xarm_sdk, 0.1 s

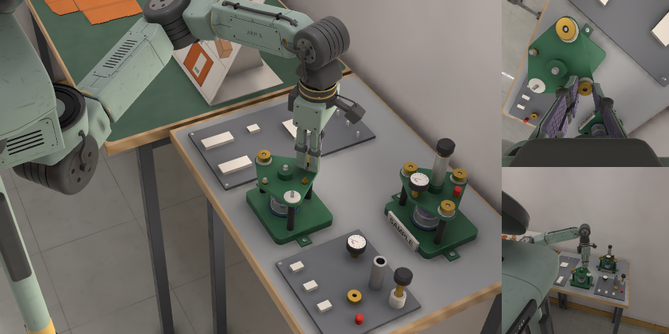R 646 -165 122, 0 0 -100, 84 54 0, 23. Base. Camera 63 -927 1005, 37 62 -69, 86 -50 1
arm.set_servo_cartesian([646.1, -164.8, 121.6, -179.9, 0.2, 123.0])
arm.set_gripper_position(165)
base.move(0.0, 0.0, 0.0)

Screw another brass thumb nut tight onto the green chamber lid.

arm.set_servo_cartesian([645.3, -163.2, 121.6, -179.9, 0.2, 124.7])
arm.set_gripper_position(237)
base.move(0.1, -0.1, 0.0)
